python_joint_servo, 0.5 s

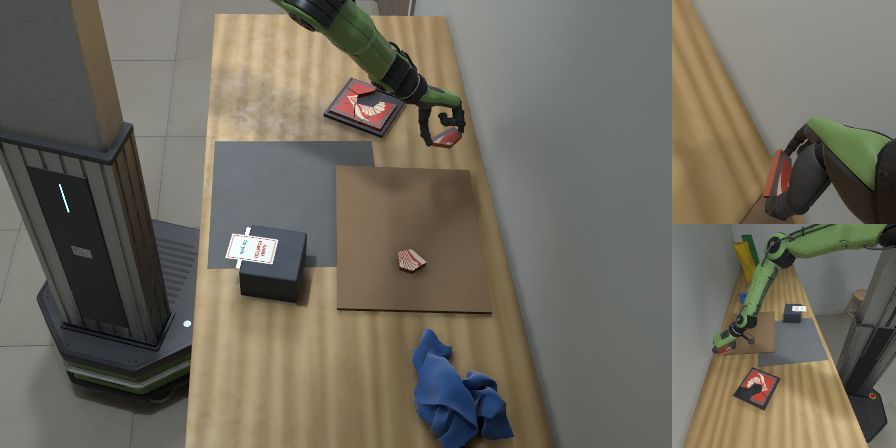R joints -50 70 68 -29 99, 165 -754 82, -20 -33 -92, 61 -78 15, 42, tips 15 8 124, 15 86 125, 6 44 68, -10 41 61. Torso joints 847. Base. Camera -1097 -748 1231, 63 11 -77, 24 -97 6
arm.servo_j([-0.868, 1.226, 1.183, -0.508, 1.728])
arm.gripper.move(0.042)
arm.move_thumb(0.015, 0.008, 0.124)
arm.move_index(0.015, 0.086, 0.125)
arm.move_middle(0.006, 0.044, 0.068)
arm.move_ring(-0.010, 0.041, 0.061)
torso.move(0.847)
base.move(0.000, 0.000, 0.000)

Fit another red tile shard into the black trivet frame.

arm.servo_j([-0.512, 1.054, 1.357, -1.072, 1.570])
arm.gripper.move(0.028)
arm.move_thumb(0.015, 0.013, 0.124)
arm.move_index(0.016, 0.081, 0.125)
